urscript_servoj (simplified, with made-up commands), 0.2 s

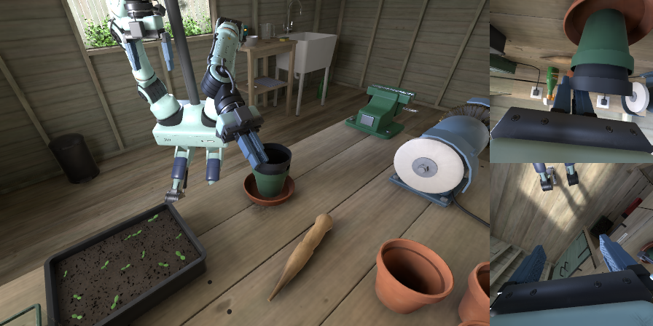R joints -53 31 1 44 -23 113 44, 292 58 253, 0 0 -100, 0 100 0, 94. L joints -11 21 -17 77 -72 35 73, 555 388 116, 65 51 -56, -61 80 2, 10. Torso joints 203. Camera 979 424 411, -81 -13 -58, -13 99 -4
right: servoj([-0.9218, 0.5445, 0.0112, 0.7679, -0.3947, 1.9721, 0.7688])
right: rq_move(0)
left: servoj([-0.1974, 0.3660, -0.2887, 1.3512, -1.2536, 0.6112, 1.2785])
left: rq_move(228)
set_torso([0.203])

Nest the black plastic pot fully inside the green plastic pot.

right: servoj([-0.9218, 0.5453, 0.0112, 0.7667, -0.3947, 1.9726, 0.7685])
left: servoj([-0.1987, 0.3728, -0.2994, 1.3668, -1.2744, 0.5959, 1.3097])
left: rq_move(232)
